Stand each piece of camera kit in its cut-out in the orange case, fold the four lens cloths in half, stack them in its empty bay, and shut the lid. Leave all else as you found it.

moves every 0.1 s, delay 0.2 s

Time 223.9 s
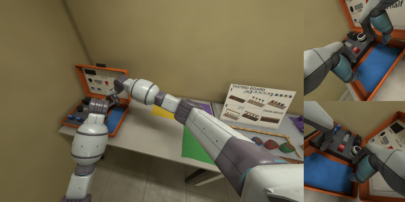C545 R427649393501600500407501536047t521525654i530591655m506592655e550599330 L418650354500600500580499439050t521476653i530407655m506407654e420654242 E495545

R548493487499499500500m500504500 L546494487e521503503
R548493487 L546493487499499500500e522503504
R549493487499499500500 L546494488499500500500e524502504
R549494488499500500500 L545494489499501500500e523502504
R550494491499502500500 L542495492499503499500e524502503
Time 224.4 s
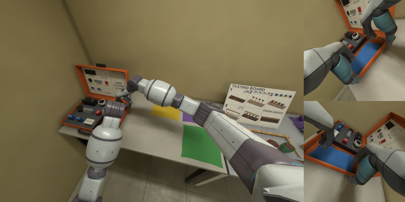C545 R450646387501600500406501535061t521517654i530599655m506599655e575602327 L441646348500600500580500440061t521483653i530402655m506401654e431656242 E495545

R549496493499505500500 L539496496499506499500e524502503
R550498495499507500500 L536497500499508500500
R550499497499509500500 L534499503500510500500
R551499499499511499500 L530499507500512500500
R550500499499513499500 L528500510500514499500
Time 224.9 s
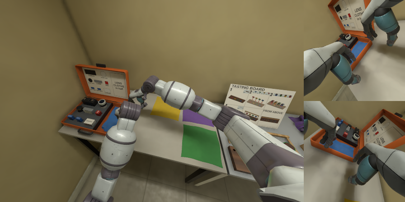C545 R476644383500600500410500544061t521517654i530599655m506599655e598602319 L460644346500600499573499432062t521483653i530401655m506401654e441657244 E495545

R550501499500515500500e540496479 L527501513500516499500
R550502500500516500500 L526502515500517500500
R550502500500516500500 L526502517500518500500e495496512
R550502499500517500500 L527502520500518499500e495495514
R550503499500517500500 L528502522500519499500
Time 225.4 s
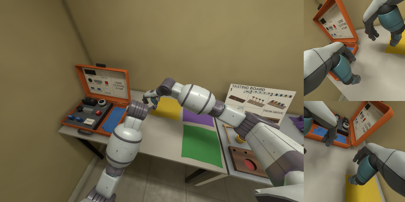C545 R501644383500600500424500565061t521517654i530599655m506599655e618600307 L475644353500600499551499414062t521483653i530401655m506401654e442656249 E495545

R549504499499517499500 L529504524500519499500
R547504501500518499500 L529503528501519499500e484489527
R545505504500519499500 L529505532501519499500e468483537
R540507507500518500500 L526506537501519499500e457475546
R536508512500518500500 L525508540500519499500e456468550
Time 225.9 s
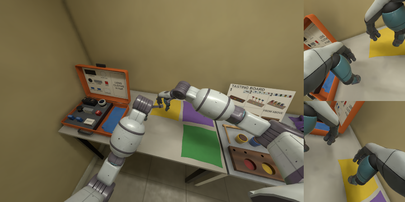C545 R526646384500600499449501586061t521517654i530599655m506599655e633598295 L489646366499600499520499402062t521483653i530401655m506401654e435651262 E495545

R533510515500517500500 L522509544500518498500e466467546
R529511517500517499500 L520510545500517498500e485474536
R525512518500516499500 L520511545500516498500e492475533
R522510520501516500500 L520510545501516498500e493473535
R520510520501515500500 L518510546501516498500e499474533
